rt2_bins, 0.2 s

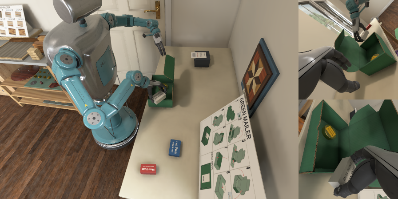R 503 -118 849, 28 -21 -94, 59 81 -1, 74, tips 14 2 125, 21 91 126, 4 92 125. L 466 237 918, 34 -25 -91, -37 85 -37, 46, tips 15 -16 125, 21 -78 125, 4 -78 126. Base. Camera 665 -751 1561, -22 63 -74, 97 23 -10

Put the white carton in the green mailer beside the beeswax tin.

0 126 151 128 127 128 177 97 128 128 128 128 128 128 128 128 128 128 128 128 128 128 128 132 128 128 128 128 128 128 128 128 128 128 128 128
